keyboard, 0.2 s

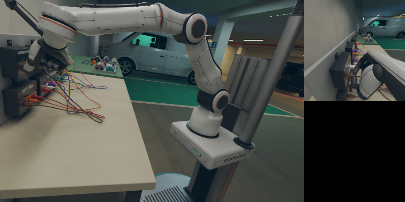R -421 161 593, -61 79 6, -6 -13 99, 0, tips 23 51 154, 26 78 158, 9 64 89, -14 61 80, -31 60 72. Base. Camera 1210, 6 31 95, 98 -18 0

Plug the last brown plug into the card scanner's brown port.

> a2 s1
